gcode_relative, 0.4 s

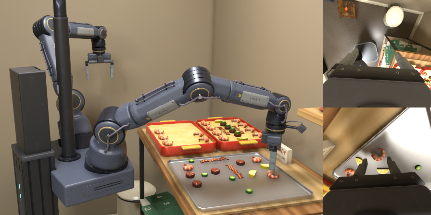R 545 -511 65, 0 0 -100, -79 -61 0, 58. L 310 431 265, 0 0 -100, 96 -27 0, 110. Base. Camera -488 -1331 601, 54 80 -25, 83 -56 0

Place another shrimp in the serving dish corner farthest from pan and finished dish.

T1 G91 G1 X1.1 Y-7.5 Z-5.8 A0.2 B-0.1 C-1.1 S58.0
